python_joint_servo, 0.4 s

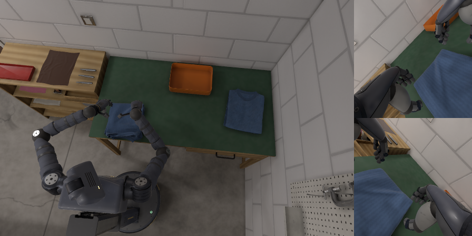R joints 45 16 -35 98 25 -89 24, 610 -81 947, 4 0 -100, 96 28 4, 52, tips 15 13 124, 21 80 125, 4 80 125, -12 81 121, -28 82 110. L joints 75 40 -79 102 49 -66 50, 603 119 946, 4 -1 -100, -96 26 -4, 52, tips 15 -13 124, 21 -81 125, 4 -81 125, -12 -81 122, -27 -82 109. Torso joints 688. Base. Camera 25 -410 2361, 36 2 -93, 7 -100 0
right.servo_j([0.794, 0.276, -0.614, 1.714, 0.435, -1.551, 0.412])
right.gripper.move(0.052)
right.move_thumb(0.015, 0.013, 0.124)
right.move_index(0.021, 0.080, 0.125)
right.move_middle(0.004, 0.080, 0.125)
right.move_ring(-0.012, 0.081, 0.121)
right.move_little(-0.028, 0.082, 0.110)
left.servo_j([1.303, 0.696, -1.375, 1.775, 0.859, -1.160, 0.879])
left.gripper.move(0.052)
left.move_thumb(0.015, -0.013, 0.124)
left.move_index(0.021, -0.081, 0.125)
left.move_middle(0.004, -0.081, 0.125)
left.move_ring(-0.012, -0.081, 0.122)
left.move_little(-0.027, -0.082, 0.109)
torso.move(0.688)
base.move(0.000, 0.000, 0.000)

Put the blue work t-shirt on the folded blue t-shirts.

right.servo_j([0.875, 0.209, -0.625, 1.432, 0.450, -1.435, 0.333])
right.move_thumb(0.015, 0.014, 0.124)
right.move_index(0.021, 0.079, 0.125)
left.servo_j([1.316, 0.578, -1.406, 1.508, 0.938, -1.090, 0.752])
left.gripper.move(0.053)
left.move_thumb(0.015, -0.014, 0.124)
left.move_index(0.021, -0.080, 0.126)
left.move_middle(0.004, -0.080, 0.124)
left.move_ring(-0.012, -0.080, 0.122)
